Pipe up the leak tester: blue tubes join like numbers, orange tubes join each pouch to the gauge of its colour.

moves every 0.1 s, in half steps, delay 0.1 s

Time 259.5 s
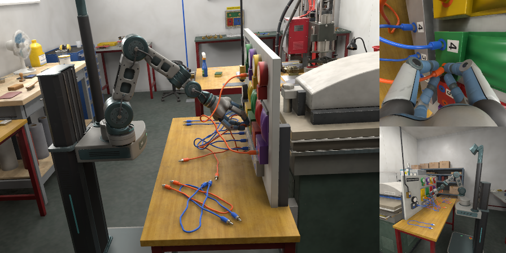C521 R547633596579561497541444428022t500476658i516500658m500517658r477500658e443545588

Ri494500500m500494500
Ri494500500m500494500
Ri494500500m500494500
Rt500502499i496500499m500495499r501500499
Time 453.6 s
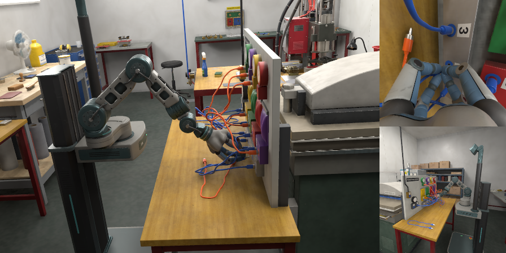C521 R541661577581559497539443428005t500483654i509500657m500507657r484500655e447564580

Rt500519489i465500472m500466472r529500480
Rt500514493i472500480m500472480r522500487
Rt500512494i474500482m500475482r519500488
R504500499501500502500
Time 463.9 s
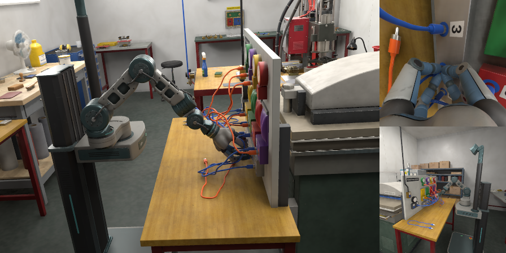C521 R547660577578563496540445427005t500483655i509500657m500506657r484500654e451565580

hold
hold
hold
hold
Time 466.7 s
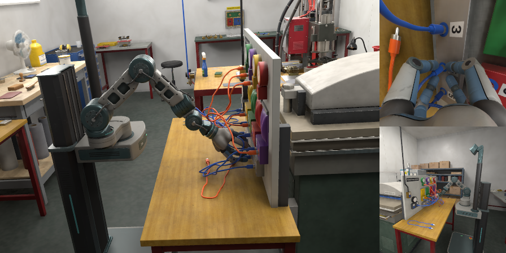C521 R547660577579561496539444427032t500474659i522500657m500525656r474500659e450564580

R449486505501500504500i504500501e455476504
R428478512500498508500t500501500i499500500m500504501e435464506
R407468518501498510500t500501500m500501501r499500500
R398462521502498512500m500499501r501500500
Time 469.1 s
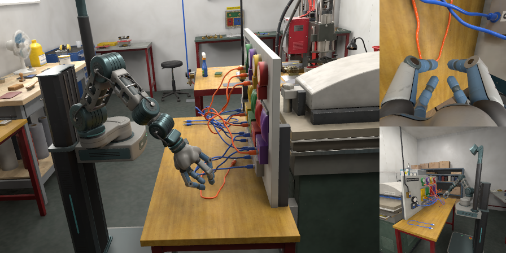C521 R503661528554584498557462427036t500472658i528500658m500528657r473500658e423557556

hold
hold
R506516500501500502500
R512536498
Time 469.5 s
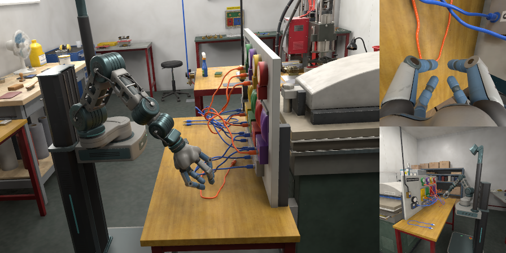C521 R503661528553584498557462427036t500472658i528500658m500528657r473500658e424557555

R516548499499500503500
R516548499499500503500
R514540498
R510530499501500502500
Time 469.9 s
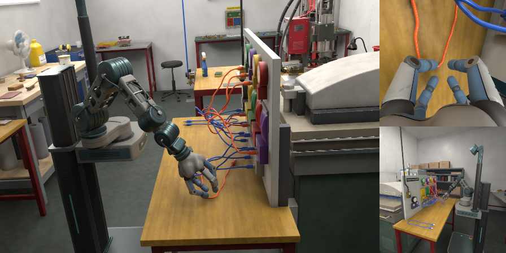C521 R506670528552585498557463427036t500472658i528500658m500528657r473500658e430561553

R504516499
Rt500506500i494500500m500495500r505500500
R500504500
R500506500m500495500r505500500
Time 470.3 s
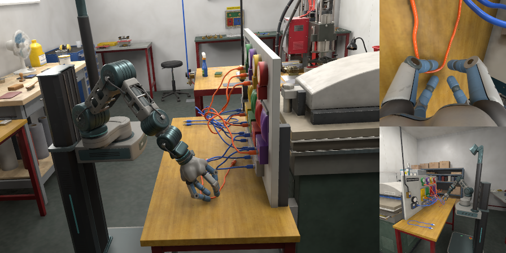C521 R507673527551586498558464427032t500475658i526500658m500526657r475500658e432563552

R501506502t500506500i494500500m500495500r505500500e498508501
Rt500505500i494500500m500495500r505500500
R500506500t500505500i494500500m500495500r504500500
Rt500505500i494500500m500495500r504500501
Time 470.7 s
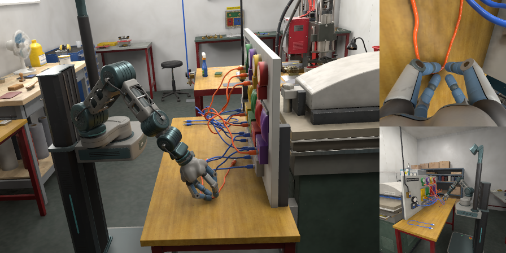C521 R507674527551586498558464427019t500483657i519500658m500520658r481500657e432564552

Rt500505500i494500500m500495500r504500501
Rt500504500i494500500m500495500r503500501
Rt500505500i494500499m500495500r504500500
Rt500505500i494500499m500495500r505500500
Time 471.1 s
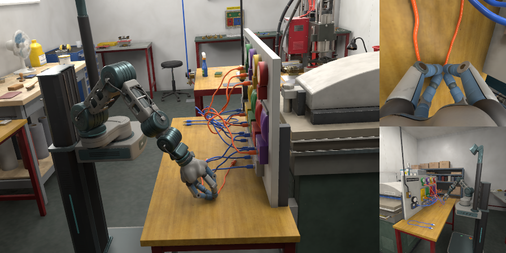C521 R507674527551586498558464427008t500488657i513500658m500515658r487500657e432565551

Rt500505500i494500499m500495500r505500500
Rt500506499i493500499m500494500r505500500
Rt500508499i492500499m500493499r507500499
Rt500509498i491500498m500492498r508500498
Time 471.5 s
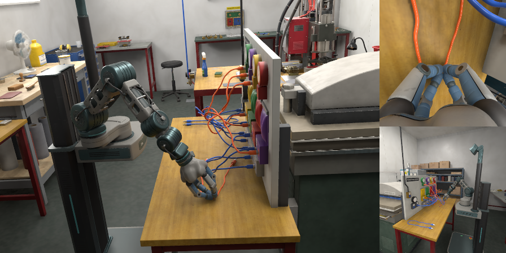C521 R507674527552586498558464427003t500490660i511500660m500512659r488500659e432565552

Ri490500498m500491498r509500498
R503508501m500490498r510500498
R502508499t500516492i479500489m500481490r519500490
R500502487t500525485i466500477m500468478r532500479
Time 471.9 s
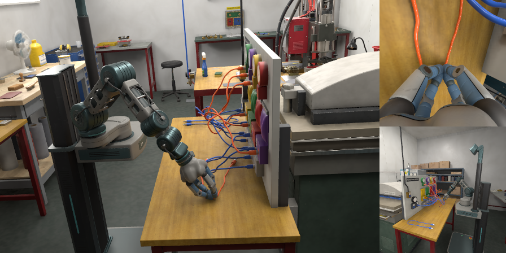C521 R507674527552586498557463427002t500490661i511500662m500511661r489500661e432564552

R498494473501500502500t500532478i456500465m500459467r541500467
R493482456500502500500i457500466m500460468r541500468
R489470445500502500500t500530481i461500471m500464473r538500472
R489466438500504500500t500524486i469500479m500472481r530500480
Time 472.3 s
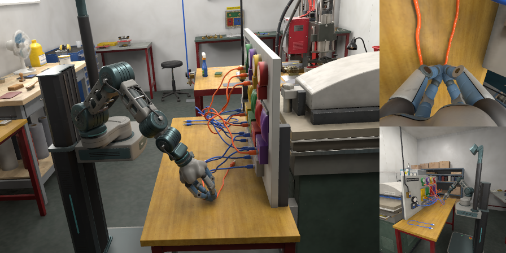C521 R506672521551586498557464426000t500491661i509500661m500509660r490500660e431565550

R491468436500504500500t500519490i475500485m500478487r523500486
R489470437500506500500
R486472435500508500500
R486478435500508500500
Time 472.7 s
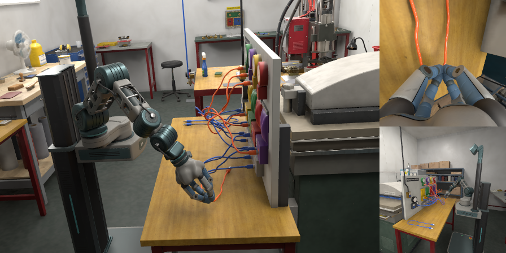C521 R504665507551586496555464424000t500491661i509500661m500509660r490500660e428564545

R482484436500508500500
R474492437500510500500t500521487i471500481m500474483r527500483e481514479
R468500439500512500500t500524486i468500478m500471480r530500480
R462512445500512500500t500506497i494500496m500496497r504500497
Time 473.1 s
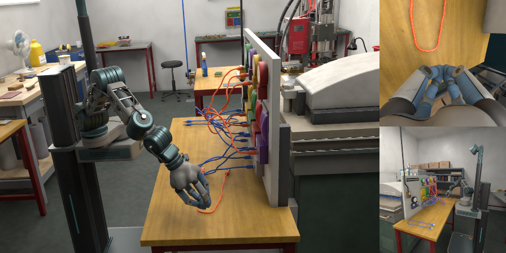C521 R499662494550586493549464421000t500491660i510500661m500509660r490500660e425566540

R459522450497512499500t500503497i496500496
R456528453497512499500
R453532458500512500500r506500497
R458536465500512500500t500510494i486500492m500487493r514500493
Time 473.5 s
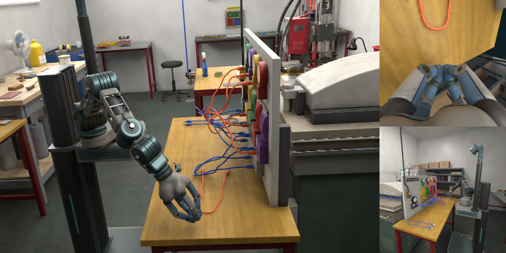C521 R489668482550586488541464416002t500490660i511500660m500511660r489500660e420570534

R459536471500510500500i485500493m500486493r515500493
R466528479500506500500t500506497i491500496m500491496r509500496
R477520486500504500500t500506497m500492496
R490512495t500506497i492500496r508500496
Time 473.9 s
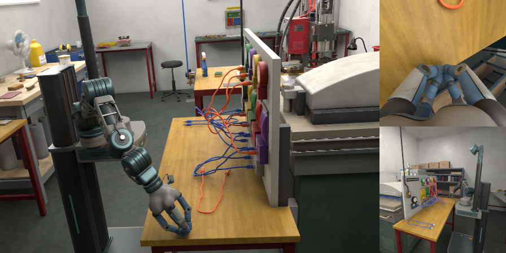C521 R482674477549586485537464414001t500490659i511500660m500510660r489500660e418573532

Rt500505497i492500496m500492496
Rr507500496
hold
Rt500506497i491500495r508500496
Rm500491496r508500496
R501500502m500492495
R505492509t500501498i497500497m500497497r502500497
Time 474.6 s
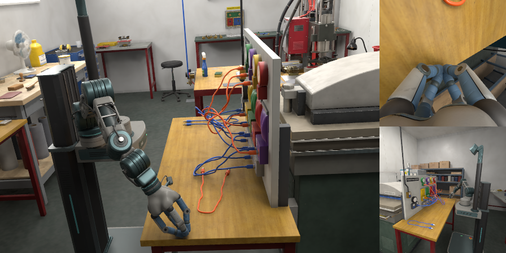C521 R482674477549586485537464414002t500490659i511500660m500510660r490500659e417574531

R512482519t500491499i507500498m500508498r492500498
R525470534499498503500t500483498i515500498m500516498r484500498
R535464544499498504500t500484499i515500499m500516499r485500499
R543468551502496506500t500490500m500511500e521478533
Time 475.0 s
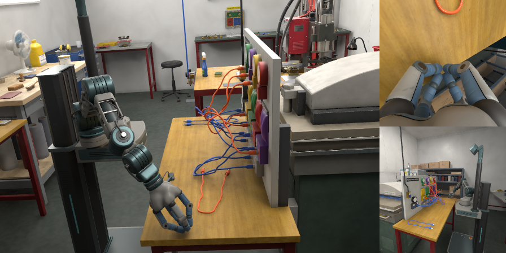C521 R485670482548586485538464415021t500479657i519500658m500519658r480500658e419568536

R546474555502494508500t500497500i505500500
R546482555501492510500m500501500r499500500
R549488556501492510500
R551500557503492510500t500501500i499500500r501500500
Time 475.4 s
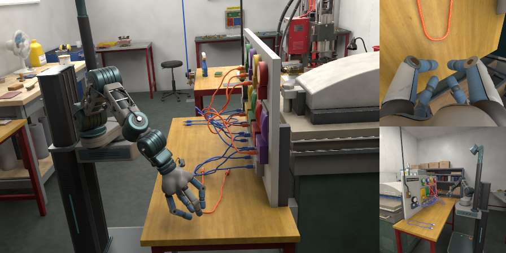C521 R493665492545589487542467416035t500473657i527500658m500527658r473500658e424565541

R546508555503492510500
R536526541
R520544525t500501500m500499500r501500500
R507544510
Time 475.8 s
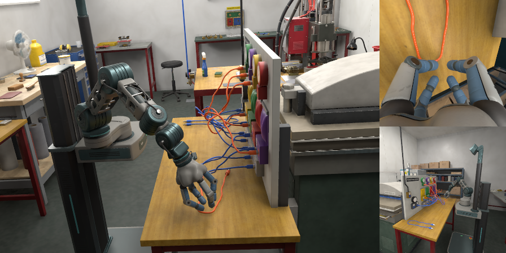C521 R503667503540591491549471418034t500474657i526500658m500526658r474500657e432565545

R501532504t500504500i494500500m500495500r505500500
R499516503500500500500t500505500m500495500r505500500
R498508501i494500500m500495500r505500500
R500508500t500504500i494500499m500495500r504500500
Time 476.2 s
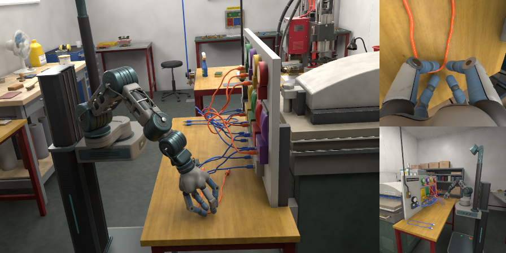C521 R504674504540591491549471418027t500478657i522500658m500523658r478500657e435568544

R500510500t500504501i494500500m500495500r504500501
R500510500i494500500m500495500r504500501
Rt500503501i495500500m500495500r503500501
Rt500504501i494500500m500495500r504500501
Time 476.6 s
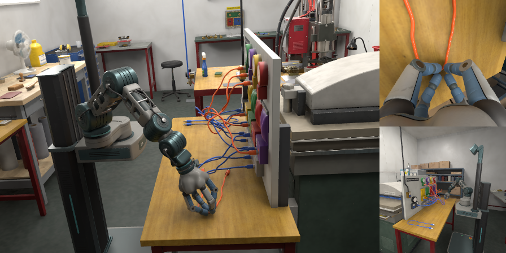C521 R503675504540591491549471418014t500484657i516500658m500518658r484500657e435568544

Ri494500500m500495500r504500501
R502508499t500504501i495500500m500495500r504500501
Rt500504500i494500499m500494499r504500500
Rt500505500i493500499m500494499r505500500
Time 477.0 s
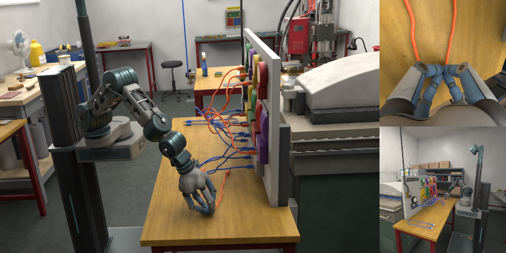C521 R503675504540591491549471418005t500489658i511500659m500513658r488500658e435568544

Rt500506499i492500498m500493499r506500499
Rt500507499i491500498m500492499r507500499
Rt500508498m500491498r508500498
Rt500504498i491500497m500490497r509500498
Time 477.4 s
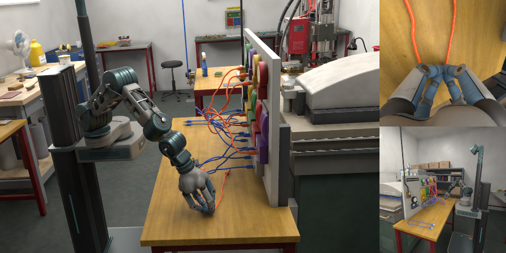C521 R503674504539591491549471418003t500490660i511500661m500512660r489500660e435568544

Rt500508496i489500495m500490495r509500496
R501512497t500513493i481500490m500483490r516500491
R500512485t500517491i475500485m500476486r522500487
R495510472t500518490i473500483m500475484r524500485
R487508452i474500484m500475485
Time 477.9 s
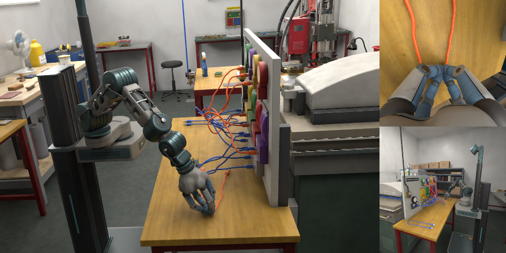C521 R504674503540591491549471418001t500490660i509500661m500510660r490500660e435568543

R479508439500502500500e485524471
R474508435500504500500
R467508435501506502500
R460508439501510502500
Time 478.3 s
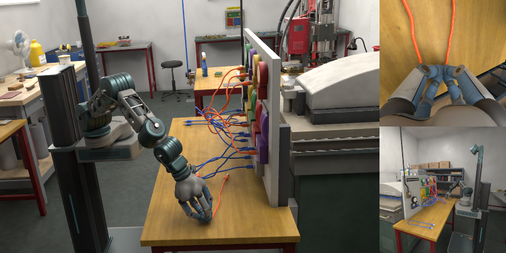C521 R500674492540591491548471417001t500490660i509500660m500510660r490500660e433572538

R454508445498512501500
R447508451498514501500
R446508456500514500500
R455508464501512502500
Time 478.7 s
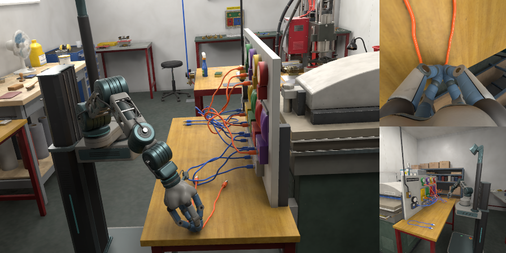C521 R491674481539591487541471413001t500490659i509500660m500510660r490500660e428573534

R464508473501510502500
R479508486
R487508493500504500500
hold
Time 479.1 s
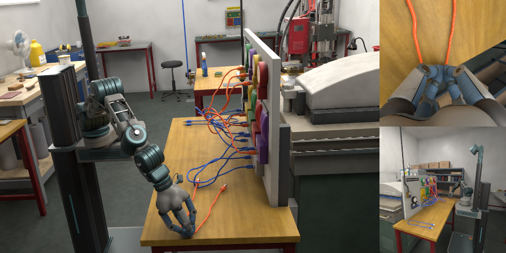C521 R486674477538591486536471411001t500490660i509500660m500510660r490500660e425573532

hold
R494494502501498502500
R495478510501492502500r523500486
R501460529501476502500t500511493i484500489m500484490r515500490
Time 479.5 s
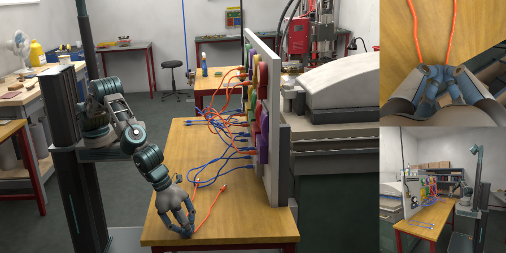C521 R485674477538591486537471411001t500490660i509500660m500510660r490500660e425573532

R505452551501460502500t500497497i501500495m500501496r499500496
R507460563502448499500t500488498i513500497m500512498r488500498e479484515
R506470567503444497500t500487499i513500498m500513498r487500499e480494508
R504478566501444497500
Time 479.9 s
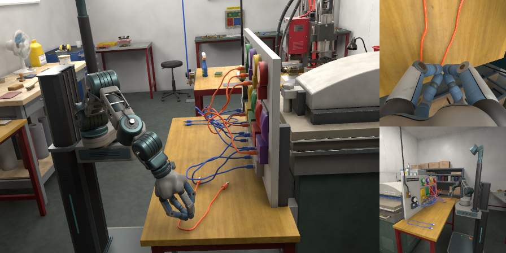C521 R486665488540592498561472426013t500484657i515500657m500515658r485500657e421568536

R506484565501444497500i506500500
R508490567502442499500
R507492563502442499500
R509496562502444499500
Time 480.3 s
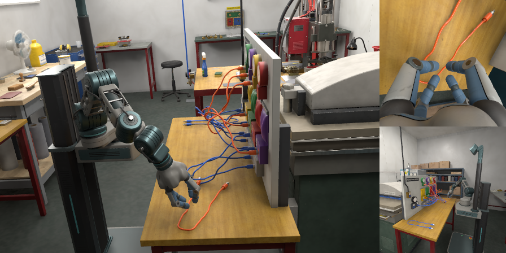C521 R487662503538591515585471457028t500476658i523500657m500523657r477500658e420567537

R509498562502444499500
R511500562502444499500
R511502562503444497500
R511504562505444496500e525524494
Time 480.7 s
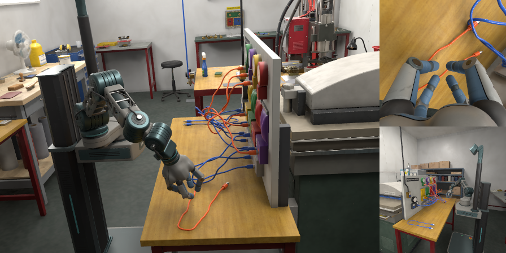C521 R489661516530591530595471495028t500476658i523500657m500524657r477500658e424568537

R508504558507446496500
R508506552507452496500
R509504543507460496500
R506504532507472496500
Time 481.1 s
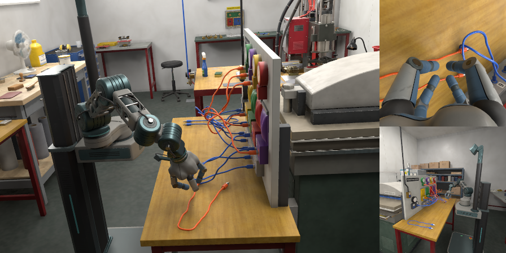C521 R491662528519588543590467528028t500476658i523500657m500524657r477500658e430572536

R502502520505480496500
R501502510
hold
hold
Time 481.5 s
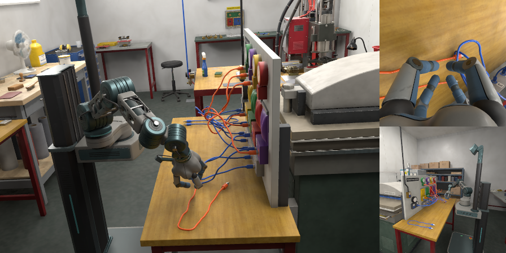C521 R491662532515587547585464538028t500476658i523500657m500524657r477500658e433574535

hold
R503510510503498501500
R504520520504494501500
R506532527504492501500
R508536531504492499500
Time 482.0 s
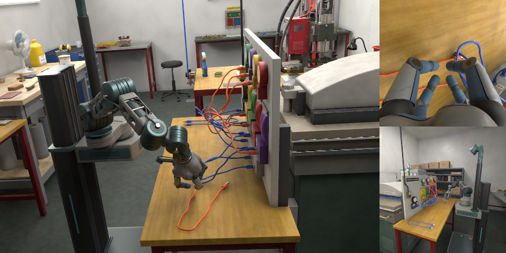C521 R491665534514586549585464539028t500476658i523500657m500524657r477500658e435576535

R508538533
R508534533502498499500
R505524530
R505514522
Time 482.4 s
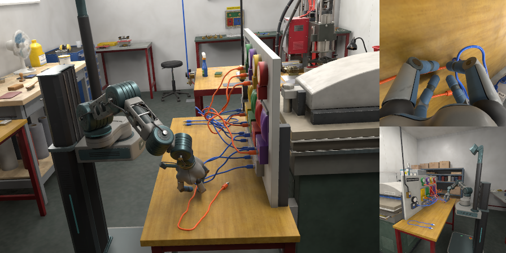C521 R493672541512585552583463542028t500476658i523500657m500524657r477500658e438579536

hold
R502504506
Rr498500500
Rt500504500i495500500m500495500r504500500
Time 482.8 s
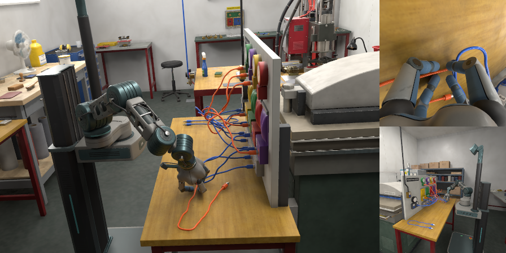C521 R493674543512585551583463542027t500478657i523500657m500523657r478500657e438579537

hold
Ri495500500
R500502500t500504501i495500500m500495500r504500501
Ri495500500m500495500r504500501
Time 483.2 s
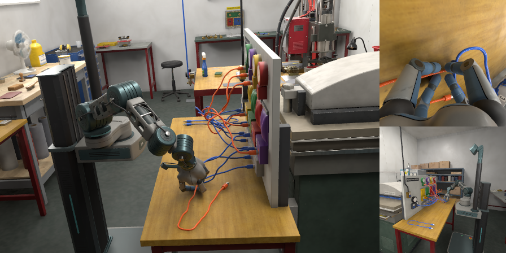C521 R493674544512585552583463542017t500482657i518500657m500519657r482500657e438579537

Rt500504500i495500500
Rt500505500i495500500m500495500r505500500
Rt500506500i495500500m500495500r506500500
Rt500506499i495500500m500495500r506500499
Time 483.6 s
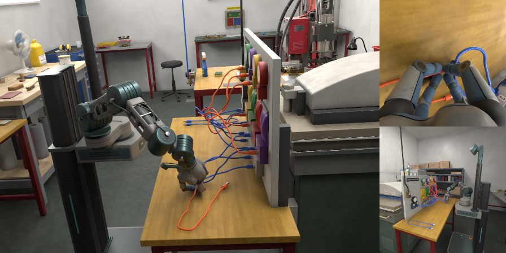C521 R493674544512585552583463542010t500485658i513500658m500514657r485500658e438579537

Rt500501499i495500500m500495500r502500499
Ri494500499m500494499
Ri493500499m500494499
Ri492500499m500493499
Rm500492499
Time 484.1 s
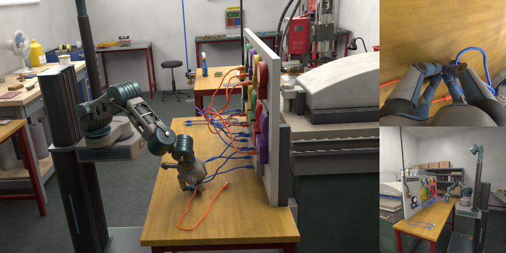C521 R493674544512585552583463542007t500485658i510500659m500511659r485500659e438579537

Ri492500498m500491498
Rt500505498i491500495m500491495r507500497
Rt500510495i483500490m500484490r514500493
Rt500515492i477500485m500477485r521500488
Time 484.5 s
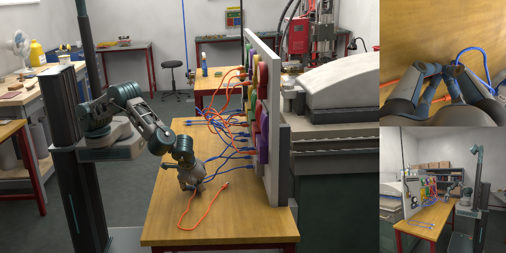C521 R493674544512585552583463542007t500485658i509500661m500510661r485500659e438579537

Rt500515492i475500485m500476485r522500488
Rt500512494i478500487m500479488r518500491
R501502502t500508496i484500491m500485491r512500494
R501504502t500507497i486500492m500487493r510500495
